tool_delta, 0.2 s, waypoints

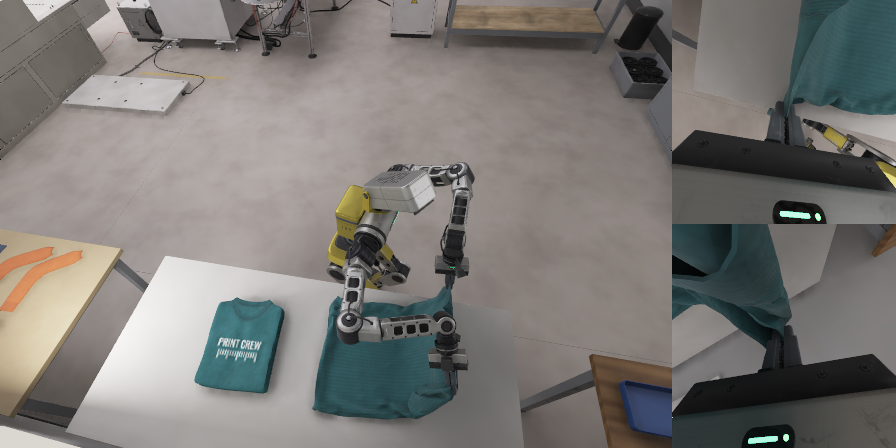R 287 1170 206, 9 61 -79, 93 -34 -15, 3. L 345 1169 554, 3 94 -35, -98 9 16, 3. Base. Camera 1391, -5 81 59, 100 6 0

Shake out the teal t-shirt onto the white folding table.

R487473500503499502498 L508517501499500504497 B506500514
